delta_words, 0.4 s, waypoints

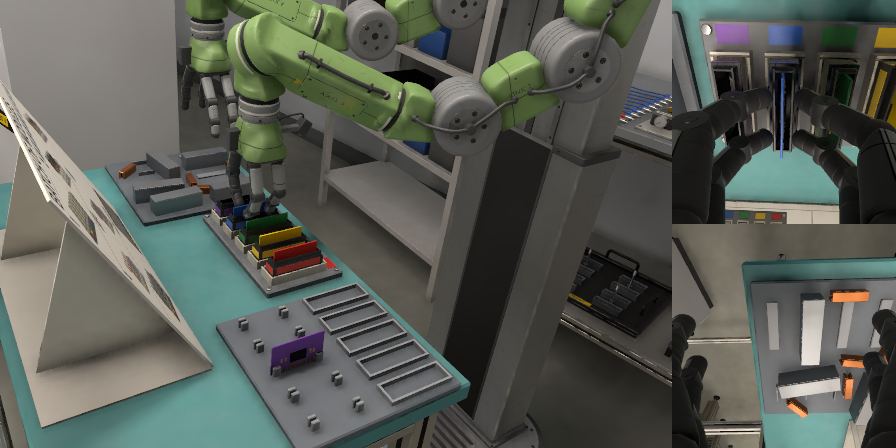R -202 445 1122, 0 100 0, 54 0 -84, 126, tips 18 -74 147, 18 74 147, -18 74 147, -18 -74 147. L -83 483 861, -1 100 3, 54 3 -84, 15, tips 19 14 146, 18 -17 147, -18 -16 147, -18 15 146. Base. Camera 542, 5 51 86, 100 -10 0

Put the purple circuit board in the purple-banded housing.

R right 0 tipaway 0 L right 3 up 25 near 10 tipaway 0 close 2t500500500i500501501m500501501r500500500 B500500500
